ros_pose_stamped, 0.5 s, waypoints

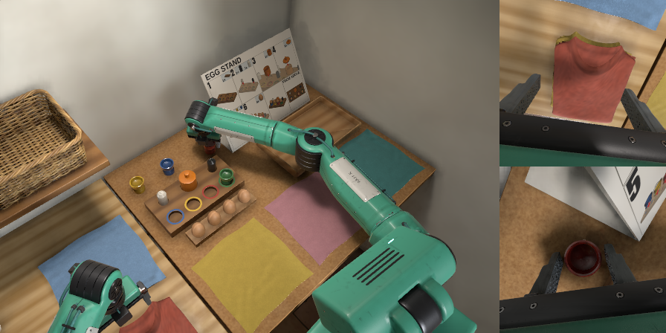R 845 -270 44, 18 -25 -95, -82 -57 0, 57. L 477 281 169, -1 0 -100, 0 -100 0, 110. Base. Camera 90 266 1070, 44 -43 -79, -69 -72 1
right_pose: {position: {x: 0.8455, y: -0.2704, z: 0.0440}, orientation: {x: 0.876, y: -0.456, z: 0.139, w: 0.072}}
right_gripper: {position: 0.0571}
left_pose: {position: {x: 0.4772, y: 0.2806, z: 0.1690}, orientation: {x: -1.000, y: 0.000, z: 0.004, w: 0.002}}
left_gripper: {position: 0.1100}
base: {forward: 0.0000, left: 0.0000, turn_left: 0.000}

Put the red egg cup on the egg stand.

right_pose: {position: {x: 0.8454, y: -0.2707, z: 0.0443}, orientation: {x: 0.876, y: -0.455, z: 0.143, w: 0.070}}
right_gripper: {position: 0.0438}
left_pose: {position: {x: 0.4772, y: 0.2811, z: 0.1689}, orientation: {x: -1.000, y: 0.000, z: 0.001, w: 0.001}}
